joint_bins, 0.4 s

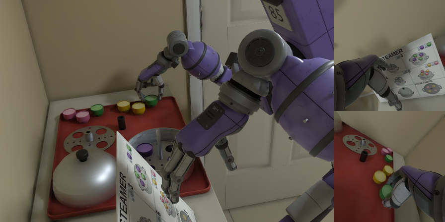R joints 15 53 64 117 56 -98 15, 355 -557 43, 0 0 -100, 87 -50 0, 39, tips 15 19 124, 24 74 125, 6 73 125, -10 41 61. L joints 155 43 -73 105 85 -102 60, 520 143 275, 0 0 -100, -100 0 0, 96, tips 15 12 123, 21 -106 124, 4 -106 125, -13 -107 122. Torso joints 237. Base. Camera 738 577 693, -31 -80 -51, -91 40 -7

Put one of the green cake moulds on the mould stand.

130 171 130 141 146 101 189 65 128 128 128 128 128 128 128 128 128 128 128 125 128 128 128 128 128 128 128 255 128 128 128 128 128 128 128 128 128 128 128 128 129 128 128 128
